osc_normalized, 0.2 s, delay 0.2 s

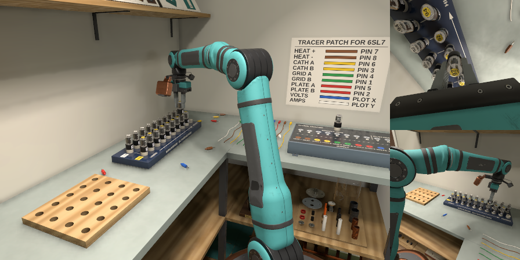R 455 -615 171, 0 1 -100, -90 43 0, 28. Base. Camera 227 745 514, 11 -94 -33, -99 -11 -2

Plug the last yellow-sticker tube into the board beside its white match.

[-0.046, -0.291, -0.003, -0.001, 0.002, 0.034, 1.00, 0.000, 0.000, 0.000]
